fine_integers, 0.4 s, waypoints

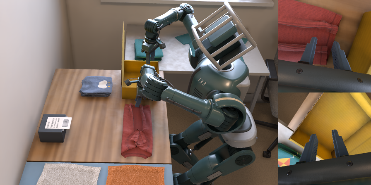R 328 -291 179, -1 0 -100, 59 81 -1, 31. L 396 -91 53, 22 -1 -98, -1 -100 0, 32. Base. Camera 432 1168 1220, -3 -75 -66, -100 1 3
32806,-29084,17923,-9704,-29751,30,3053,39591,-9057,5298,31179,-118,3407,3225,0,0,0

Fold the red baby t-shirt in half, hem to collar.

32810,-29077,17922,-9705,-29749,24,3053,39662,-9130,1591,31218,-304,3328,3225,-22,-1,-1
